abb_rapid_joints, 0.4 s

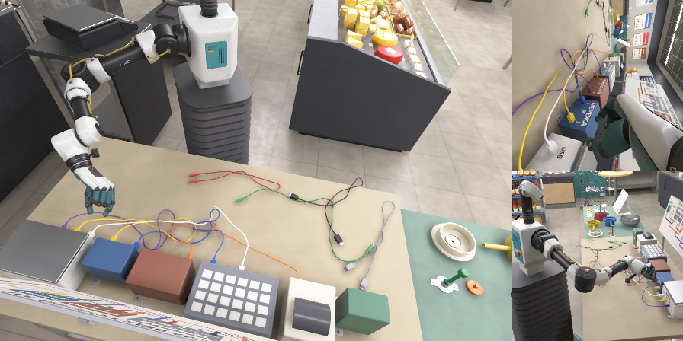R joints -2 76 99 87 -33 -74, 518 -529 146, 61 -35 -71, 51 86 1, 18, tips 15 24 125, 15 71 125, 7 43 74, -10 41 66, -21 39 60. Torso joints 328. Base. Camera 1116 -293 910, -59 29 -75, 37 93 7
MoveAbsJ [-1.9,75.5,98.7,87.1,-32.7,-73.9], vmax, fine, tool0;
g_MoveTo 18.4;
Set_thumb [15.5,23.6,124.7];
Set_index [15.2,70.9,125.1];
Set_middle [6.7,43.1,73.9];
Set_ring [-10.0,40.5,66.1];
Set_little [-21.5,39.1,59.8];
Set_torso [327.8];
Set_base [0.0,0.0,0.0];

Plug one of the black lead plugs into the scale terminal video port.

MoveAbsJ [-1.9,75.6,98.9,86.7,-32.7,-73.6], vmax, fine, tool0;
g_MoveTo 18.0;
Set_thumb [15.9,23.2,124.2];
Set_index [14.7,71.3,125.2];
Set_middle [6.6,43.2,74.1];
Set_ring [-10.0,40.4,65.8];
Set_little [-21.1,39.1,59.2];
Set_base [24.6,51.4,10.0];
